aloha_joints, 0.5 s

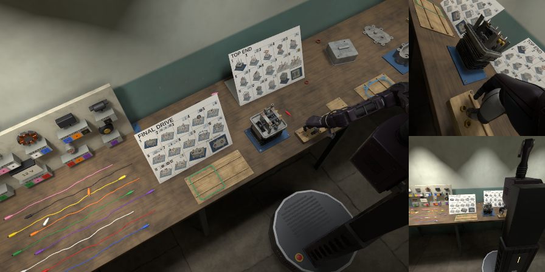R joints 43 44 -92 118 9 -57 64, 373 -53 75, 0 0 -100, 86 50 0, 11, tips 13 23 104, 13 56 105, 5 37 62, -8 34 55, -18 33 50. Torso joints 797. Base. Camera -44 699 1407, 44 -20 -88, -49 -87 -5
[0.743, 0.765, -1.598, 2.064, 0.158, -0.992, 1.111, 0.14, 0.013, 0.023, 0.104, 0.013, 0.056, 0.105, 0.005, 0.037, 0.062, -0.008, 0.034, 0.055, -0.018, 0.033, 0.050, 0.797, 0.000, 0.000, 0.000]

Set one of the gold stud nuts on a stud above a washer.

[0.686, 0.733, -1.606, 1.962, 0.088, -0.924, 1.139, 0.14, 0.012, 0.023, 0.105, 0.012, 0.057, 0.105, 0.005, 0.037, 0.063, -0.009, 0.034, 0.056, -0.017, 0.033, 0.050, 0.797, 0.000, 0.000, 0.000]
